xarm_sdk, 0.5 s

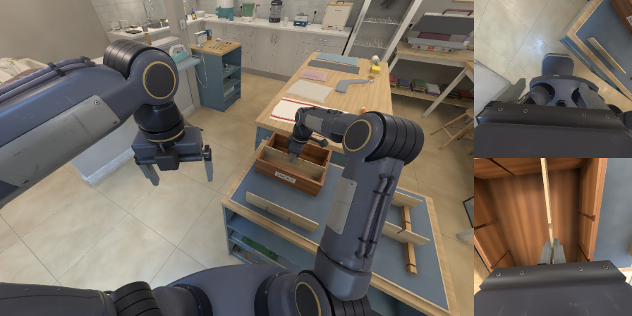R 551 -306 97, 1 0 -100, -81 58 0, 3. L 295 91 355, 0 0 -100, 0 -100 0, 110. Base. Camera 52 -8 667, 68 -6 -73, -9 -100 0
right.set_servo_cartesian([550.9, -306.5, 96.7, -179.9, 0.4, -125.5])
right.set_gripper_position(26)
left.set_servo_cartesian([295.0, 91.4, 355.4, -180.0, 0.1, 0.0])
left.set_gripper_position(850)
base.move(0.0, 0.0, 0.0)

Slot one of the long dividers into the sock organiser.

right.set_servo_cartesian([550.4, -306.6, 65.9, -179.8, 0.4, -125.6])
right.set_gripper_position(0)
left.set_servo_cartesian([294.6, 91.8, 355.5, -180.0, 0.1, 0.0])
base.move(-0.1, 0.0, 0.0)
